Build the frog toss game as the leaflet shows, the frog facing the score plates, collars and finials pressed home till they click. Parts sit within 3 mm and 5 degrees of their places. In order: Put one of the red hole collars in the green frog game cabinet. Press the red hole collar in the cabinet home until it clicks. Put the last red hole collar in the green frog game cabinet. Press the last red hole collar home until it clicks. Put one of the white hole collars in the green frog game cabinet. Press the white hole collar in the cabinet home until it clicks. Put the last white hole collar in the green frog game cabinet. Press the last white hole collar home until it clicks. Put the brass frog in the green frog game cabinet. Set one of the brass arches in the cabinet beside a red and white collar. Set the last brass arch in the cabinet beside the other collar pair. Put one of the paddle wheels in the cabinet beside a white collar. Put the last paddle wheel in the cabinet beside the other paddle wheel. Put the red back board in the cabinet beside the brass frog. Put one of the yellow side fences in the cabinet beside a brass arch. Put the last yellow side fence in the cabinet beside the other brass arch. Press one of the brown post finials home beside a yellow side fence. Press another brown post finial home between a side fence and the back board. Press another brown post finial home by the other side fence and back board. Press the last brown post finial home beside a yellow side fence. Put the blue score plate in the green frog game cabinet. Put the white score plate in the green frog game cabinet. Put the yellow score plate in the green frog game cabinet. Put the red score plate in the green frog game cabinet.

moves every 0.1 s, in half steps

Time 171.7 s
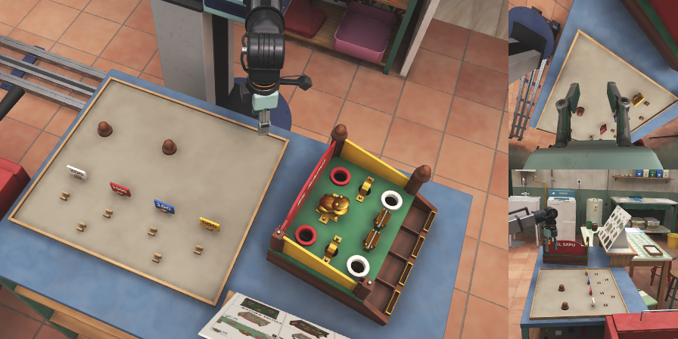C560 R515742423501600500520500402048e515691447

R360560515500504502500
R360560515500504502500
R360560515500504502500
R360560515500504502500
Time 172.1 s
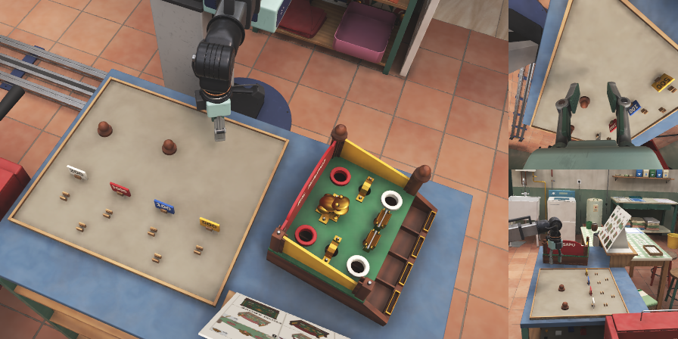C560 R487754426501600500517500401048e495700449

R364560516500504502500
R373556513500504502500
R396546512500504502500
R419536508
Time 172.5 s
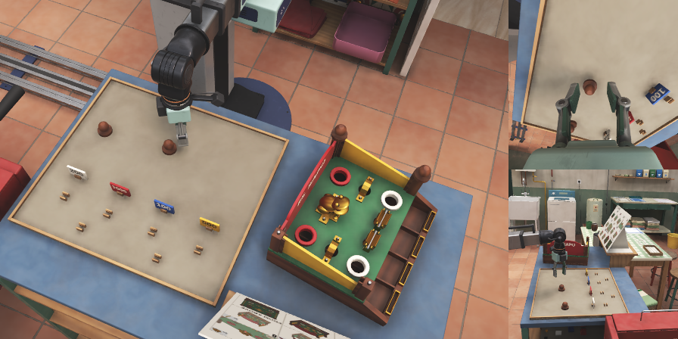C560 R466764428500600500515500401048e476709451

R442524507
R458518504500502500500
R473512503
R482508500
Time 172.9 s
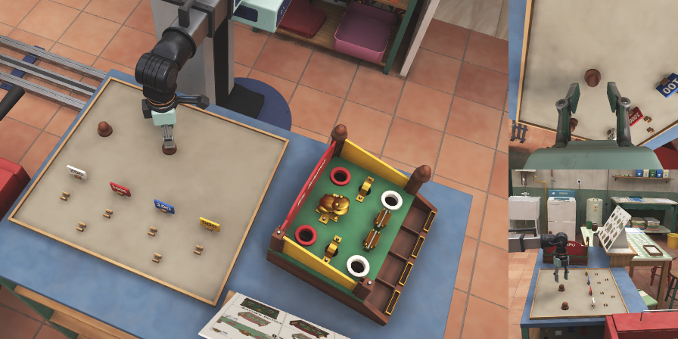C560 R459767429501600500514500401048e468712452

R490504500
hold
hold
hold
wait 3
